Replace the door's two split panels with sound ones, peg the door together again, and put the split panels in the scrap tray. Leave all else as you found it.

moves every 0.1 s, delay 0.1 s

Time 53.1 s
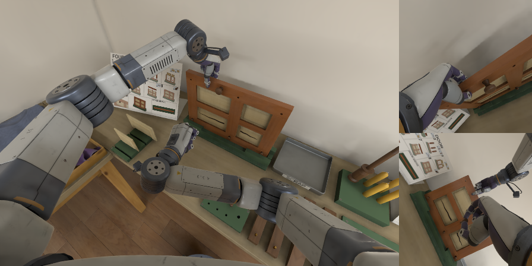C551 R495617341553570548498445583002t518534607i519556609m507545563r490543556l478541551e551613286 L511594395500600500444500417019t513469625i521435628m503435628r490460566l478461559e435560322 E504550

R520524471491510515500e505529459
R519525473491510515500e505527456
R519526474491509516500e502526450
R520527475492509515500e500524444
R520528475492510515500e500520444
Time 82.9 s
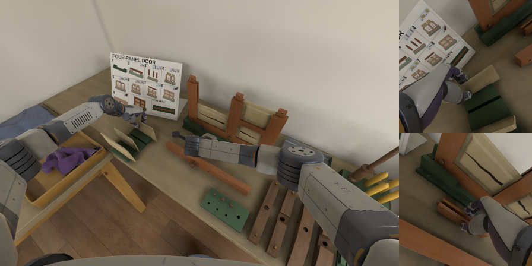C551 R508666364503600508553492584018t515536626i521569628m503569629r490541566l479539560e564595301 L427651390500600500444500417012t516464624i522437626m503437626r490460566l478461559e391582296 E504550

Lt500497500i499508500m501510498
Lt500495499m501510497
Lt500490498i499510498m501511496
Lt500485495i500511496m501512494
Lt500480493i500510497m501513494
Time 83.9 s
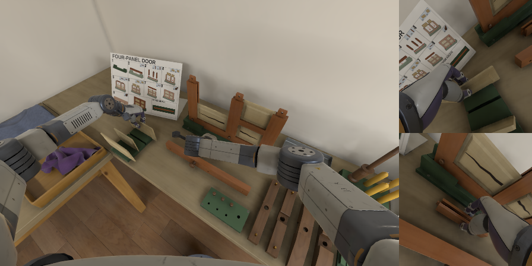C551 R508666364503600508553492584018t515536626i521569628m503569629r490541566l479539560e564595301 L427651390501600500444500417005t516463625i522443627m505444626r490460566l478461559e391582296 E504550

hold
L500502500
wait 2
R500500500t498501499i500494499m501493498
R500498500t501500500i500499500m500499500
R500496500t500498500i499502500m500502500
R500492501t500498500i499506500m499505500
R499484501t500490498i500508498m500509498
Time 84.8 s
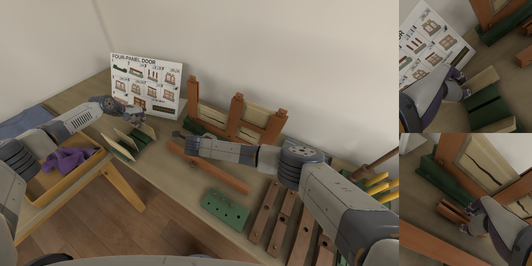C551 R508665364503600508553492584023t515532626i520570628m503570629r490541566l479539560e564595301 L427651390501600500444500417005t516463625i522443627m505444626r490460566l478461559e391582296 E504550

R499473501t500485498i502508498m502510497e507487507
R500460504499500500500t500489499i503502498m503502497e509480510
R502451508498500500500t500495500i502498499m503498498e509476512
R503446514497500501500m502496499e508474512
R504447520497501501500t500501500i501498500m501497500e504473512
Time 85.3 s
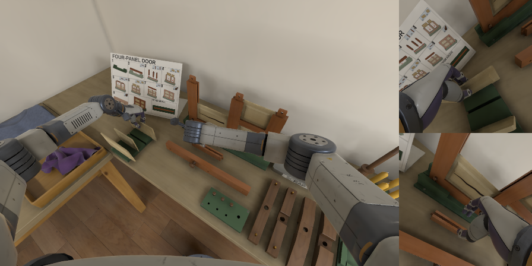C551 R509647366503600506553493584041t515519625i523575626m505576626r490541566l479539560e568588305 L427651391501600500444500417005t516463625i522443627m505444626r490460566l478461559e391582296 E504550

R506450528497501501500e500473511
R507455534i501499500m500499500e495473511
R509463540498500501500e491475510
R509473541498501501500e487479508
R510486538498501501500e484486506
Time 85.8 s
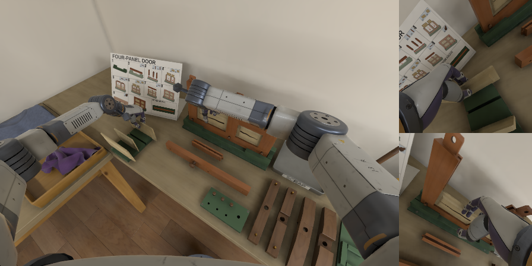C551 R512625382501600502554498584038t515520625i524574626m506573626r490541566l479539560e567575311 L427651390500600500444500417005t516463625i522443627m505444626r490460566l478461559e391582296 E504550

R508499530e485493503
R505512518
R502521508
R500526501500500500500 L500502500
R499526500
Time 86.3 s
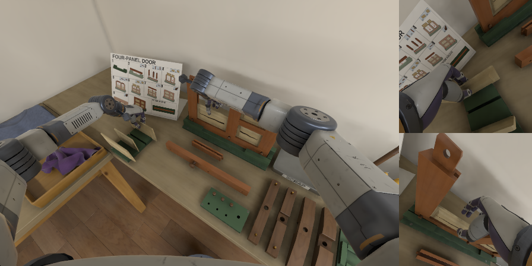C551 R515628392500600500555500584038t515520625i524574626m506573626r490541566l479539560e560572312 L427651390500600500444500417005t516463625i522443627m505444626r490460566l478461559e391582296 E504550

R500519500
R500512500
hold
hold
hold
